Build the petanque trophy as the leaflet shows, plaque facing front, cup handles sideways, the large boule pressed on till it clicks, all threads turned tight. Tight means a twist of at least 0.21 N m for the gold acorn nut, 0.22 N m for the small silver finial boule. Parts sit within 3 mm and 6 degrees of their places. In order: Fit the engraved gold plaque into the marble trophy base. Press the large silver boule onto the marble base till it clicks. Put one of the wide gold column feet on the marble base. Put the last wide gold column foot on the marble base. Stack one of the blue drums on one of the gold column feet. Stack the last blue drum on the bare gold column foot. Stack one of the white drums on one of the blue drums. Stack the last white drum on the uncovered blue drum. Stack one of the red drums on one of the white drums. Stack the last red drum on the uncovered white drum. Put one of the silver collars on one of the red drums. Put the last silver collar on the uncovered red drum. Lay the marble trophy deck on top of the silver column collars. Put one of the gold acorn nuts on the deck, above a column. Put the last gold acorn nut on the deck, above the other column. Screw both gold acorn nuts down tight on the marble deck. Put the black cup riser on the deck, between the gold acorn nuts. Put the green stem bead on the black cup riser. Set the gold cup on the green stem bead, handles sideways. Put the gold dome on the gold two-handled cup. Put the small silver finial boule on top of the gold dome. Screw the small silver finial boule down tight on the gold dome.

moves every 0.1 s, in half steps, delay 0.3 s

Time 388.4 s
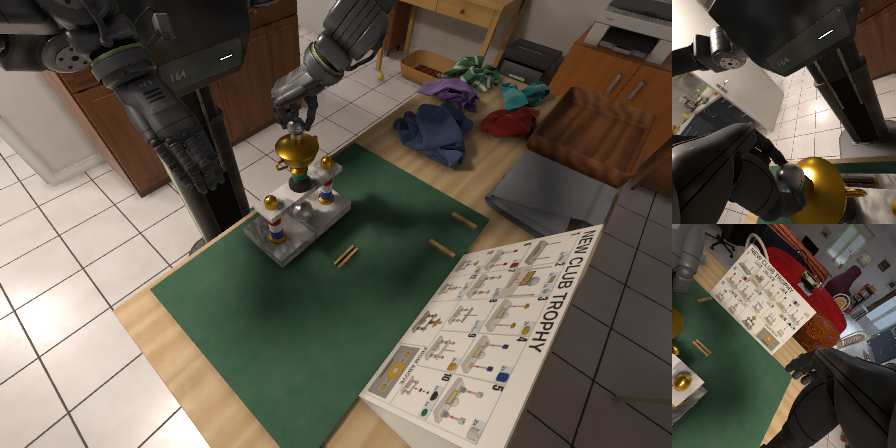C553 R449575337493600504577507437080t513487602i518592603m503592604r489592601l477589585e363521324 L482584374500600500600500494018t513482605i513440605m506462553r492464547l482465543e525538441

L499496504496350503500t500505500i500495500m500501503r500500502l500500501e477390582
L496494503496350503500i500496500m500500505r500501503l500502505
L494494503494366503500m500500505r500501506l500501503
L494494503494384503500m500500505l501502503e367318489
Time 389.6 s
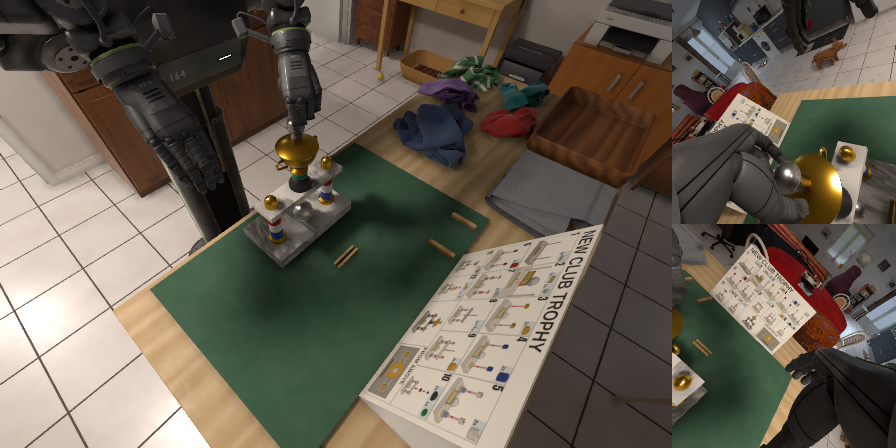C553 R449575337493600504577507437080t513487602i518592603m503592604r489592601l477589585e363521324 L482585375499600502463497593026t513488605i513434605m505464562r492466555l482468549e504497452

L497498505499420496500
hold
L499498506502484498500
hold
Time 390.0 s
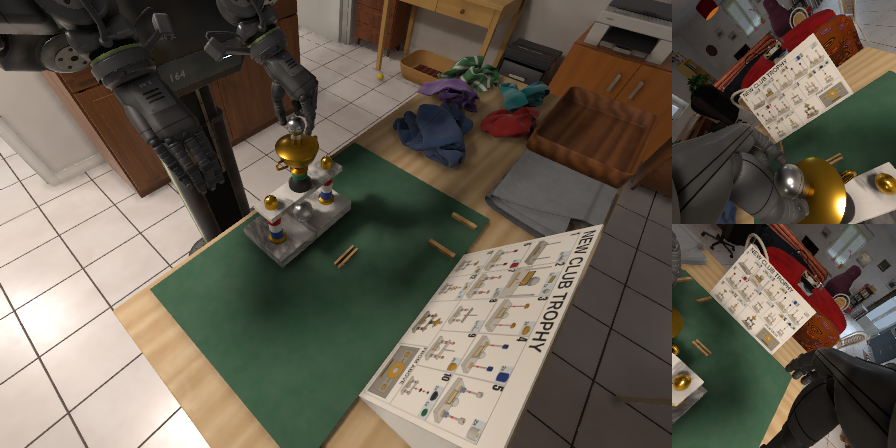C553 R449575337493600504577507437080t513487602i518592603m503592604r489592601l477589585e363521324 L482584374499600499410499543026t513488605i513434605m505464562r492466555l482468550e497497439

hold
hold
Lt500499500
L500500502500502500500t500494500i500506500
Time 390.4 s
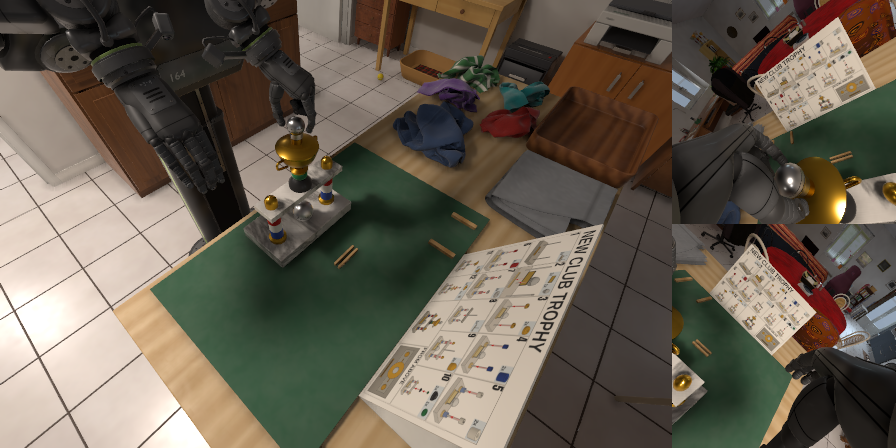C553 R449575337493600504577507437080t513487602i518592603m503592604r489592601l477589585e363521324 L482584375500600500405500532026t513488605i513434605m505464562r492466555l482468550e493497435

L501500504500504500500t500492500i500509500
L501500504498506500500t500494499i500506499
L501500504498508500500t500499500i500501500
L501498504500514500500t500495499i500506499
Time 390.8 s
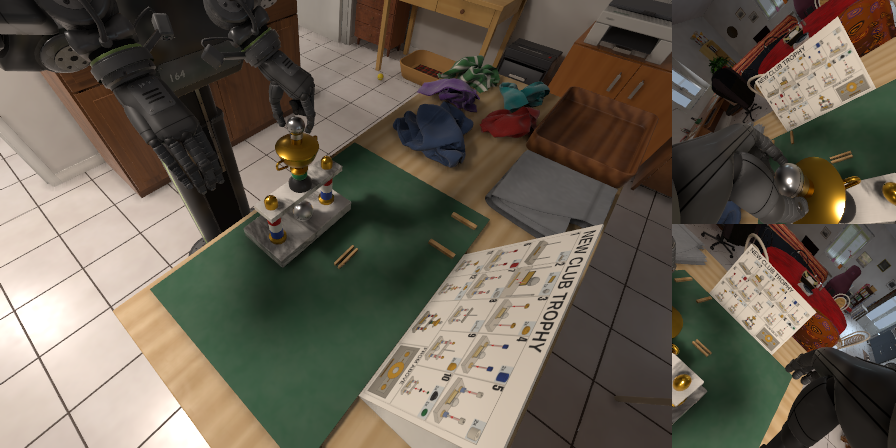C553 R449575337493600504577507437080t513487602i518592603m503592604r489592601l477589585e363521324 L482584374500600500405500533022t513485605i513437605m505464562r492466555l482468550e493497435

L501498504500526500500t500488497i501514497m500500498r500500498l500499498
L499498504500562500500t501481495i502520494m500500497l501500498e558524540
L499498504500600500500r500500497l501500498
L501498504500630500500t500481495i503520494m500500497l501500498
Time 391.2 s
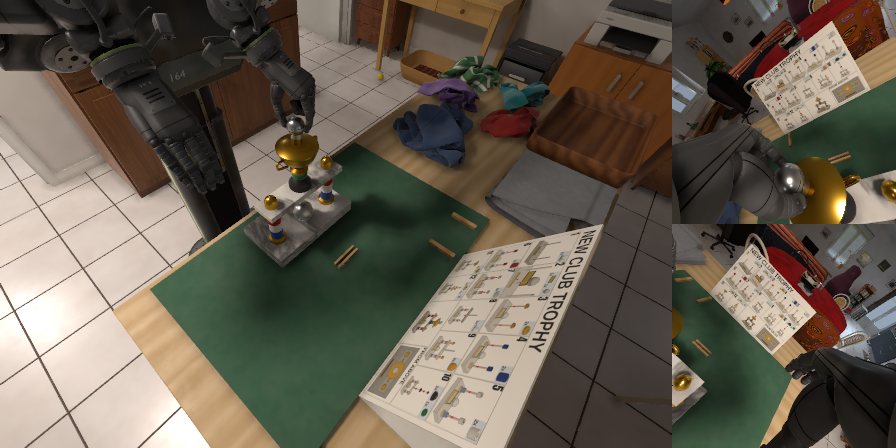C553 R449575337493600504577507437080t513487602i518592603m503592604r489592601l477589585e363521324 L482584374500600500407500538017t513482604i513440605m506464562r492466555l482467550e494497436

L501498504498644500500r500500498e599554601
L499498504498646500500m500500497r500500498l500500498
L499498504498644500500
L501498504496640501500m500500497r500500498l500500498
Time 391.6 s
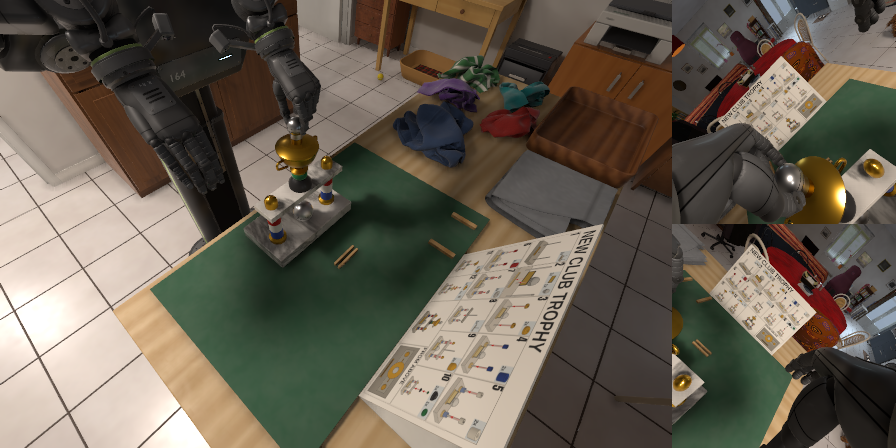C553 R449575337493600504577507437080t513487602i518592603m503592604r489592601l477589585e363521324 L482584374500600501437499578015t514481604i512441605m506464558r492466552l483467547e504501444

L500498502494634503500e571598542
L502498502494634503500t500483495m500500498r500499498l500499498
L502498502496638503500
L500498502498646502500
